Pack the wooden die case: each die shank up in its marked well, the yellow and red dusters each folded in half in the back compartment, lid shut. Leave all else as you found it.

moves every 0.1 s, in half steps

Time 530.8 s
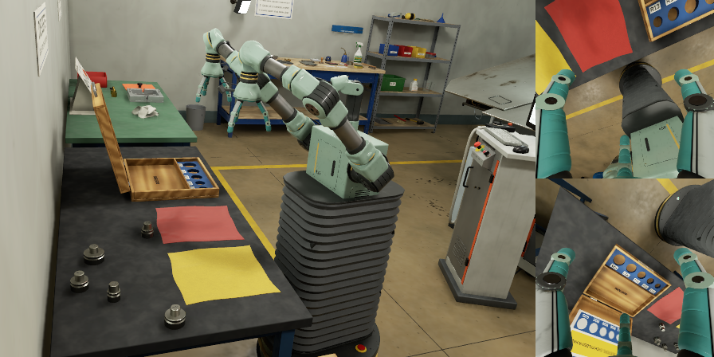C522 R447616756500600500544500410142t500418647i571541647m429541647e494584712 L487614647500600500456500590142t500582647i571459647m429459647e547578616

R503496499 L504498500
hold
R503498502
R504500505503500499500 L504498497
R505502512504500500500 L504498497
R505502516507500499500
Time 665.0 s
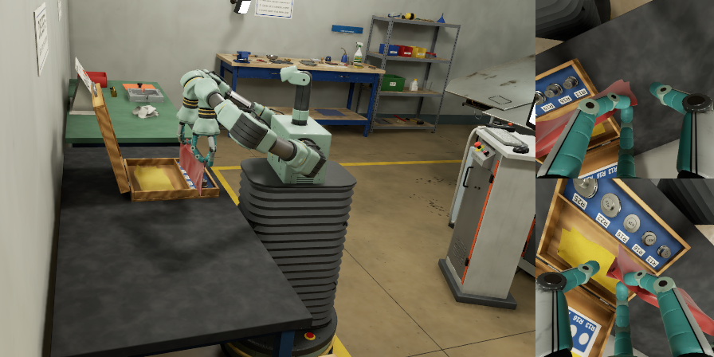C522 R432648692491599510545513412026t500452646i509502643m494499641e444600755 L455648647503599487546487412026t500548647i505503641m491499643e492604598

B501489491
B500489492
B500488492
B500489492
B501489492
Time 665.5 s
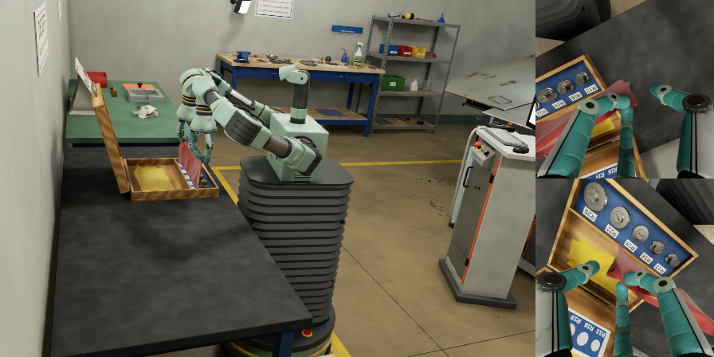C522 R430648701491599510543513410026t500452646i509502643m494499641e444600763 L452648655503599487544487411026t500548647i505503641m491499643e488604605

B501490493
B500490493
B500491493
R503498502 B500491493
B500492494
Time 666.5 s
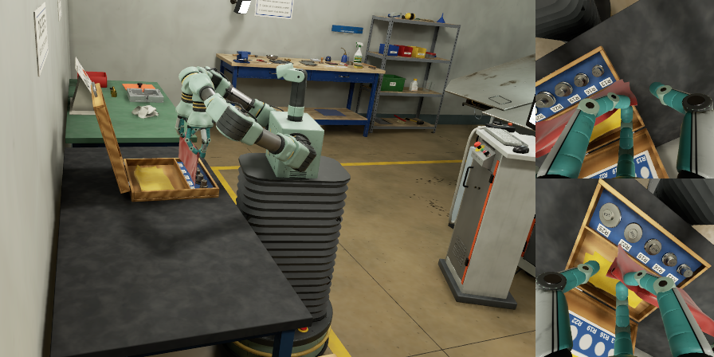C522 R427648714492599511539513409026t500452646i509502643m494499642e444600776 L447648667502599487540487409026t500548647i505503641m491499643e481604616

B500495496
B500496497
B500497498
B500497498
hold
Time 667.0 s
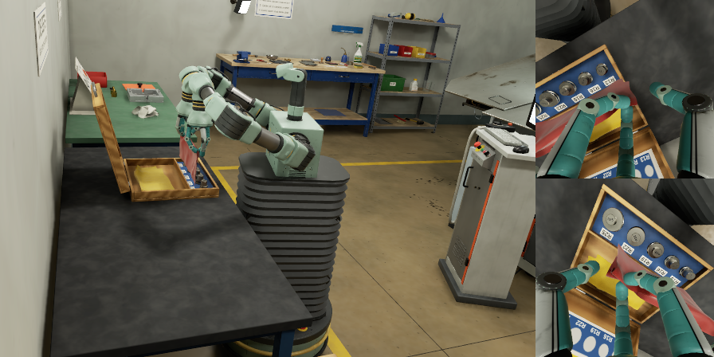C522 R427648717492599511538513408026t500452646i509502643m494499642e445600779 L446648670502599487539487409026t500548647i505503641m491499643e479604618

hold
B500498499
B500490493
B501478484
B501470478
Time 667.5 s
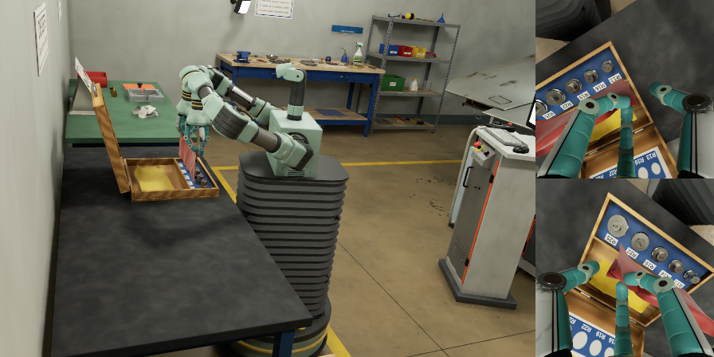C522 R426648724492599512535514407026t500452646i509502643m494499642e445600785 L444648677502599487537488408026t500548647i505503641m491499643e476604624

B501473480
hold
hold
hold
L504500480502500501500
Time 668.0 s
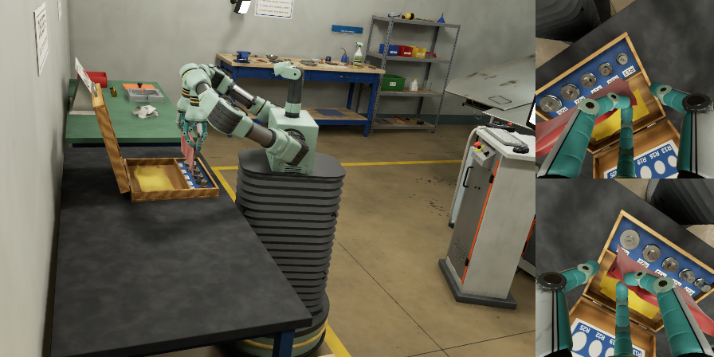C522 R425648732492599512533513407026t500452646i509502643m494499642e446600794 L442648685501599487534487407026t500548647i505503641m491499643e472604632

hold
hold
hold
hold
hold
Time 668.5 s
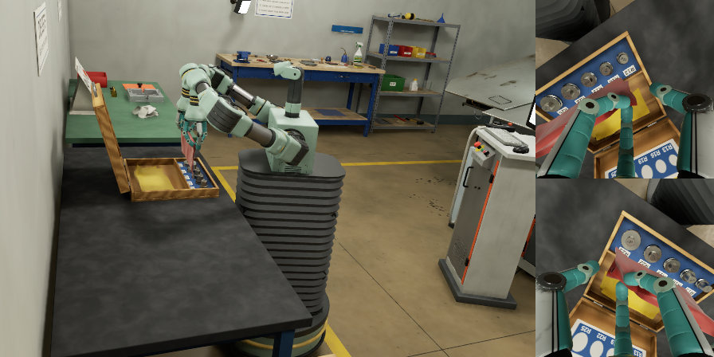C522 R424648735493599511533513406026t500452646i509502643m494499642e446600795 L441648687501599486534486407026t500548647i505503641m491499643e471604633

hold
hold
hold
hold
hold
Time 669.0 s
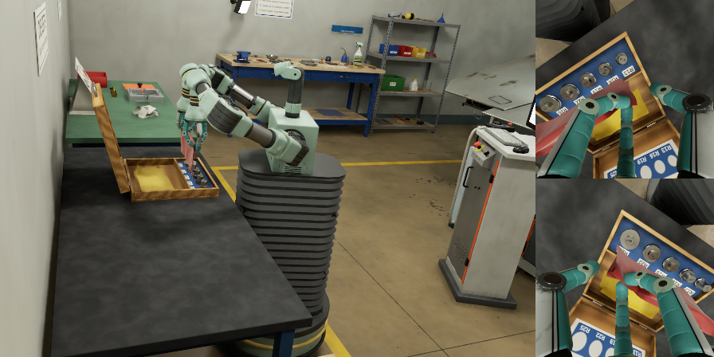C522 R425648734493599511533513406026t500452646i509502643m494499642e446600795 L442648686501599486534487407026t500548647i505503641m491499643e472604633

R494520499499500502500 L494520499499500502500
R483542497500500504500 L484544496498500503500
R469570494499500506500 L471570491497500505500
R455582491499498506500 L457582487496500507500
R440582485498498508500 L442580481496500507500
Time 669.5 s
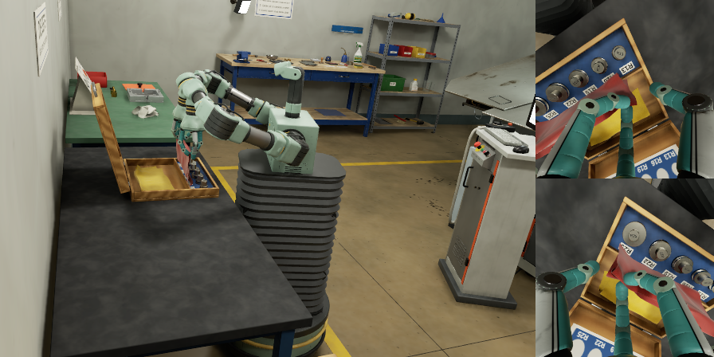C522 R419659733490599511533513406026t500452646i509502643m494499642e443606794 L436659684499599485534486407026t500548647i505503641m491499643e469609632

R429572479497500510500 L430572477497500510500
R421562474496500511500 L422562472497498510500
R417554472496500511500 L418556470496500511500
R417552472497500510500 L418554470497500510500
R419552473497500510500 L419552473496500511500
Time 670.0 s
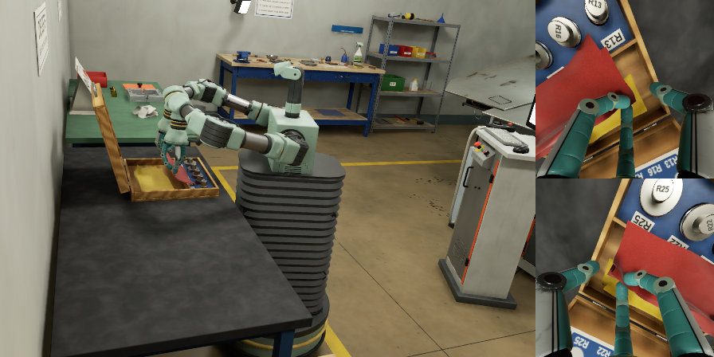C522 R403672727484598509532513406026t500452646i509502643m494499642e439616788 L420672678493598483535486407026t500548647i505503641m491499643e466618632

R421552474497500510500 L421552474497500510500
R423552473496500511500 L422552475497500510500
R426552477497500510500 L427552475497500510500
R432552478497500510500 L431550476
R440546480 L440546480498500508500
